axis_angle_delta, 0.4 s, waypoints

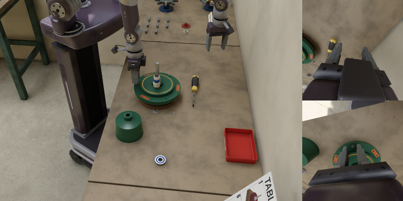R 326 -91 99, 0 0 -100, -49 87 0, 28. L 532 259 153, 0 0 -100, 70 71 0, 64. Base. Camera 1015 -925 944, -44 60 -67, 81 58 -1

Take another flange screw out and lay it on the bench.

right position: 0.1 0.1 -1.9; gripper: 2.0
left position: 0.0 0.0 0.0
base: 0.0 0.0 0.0
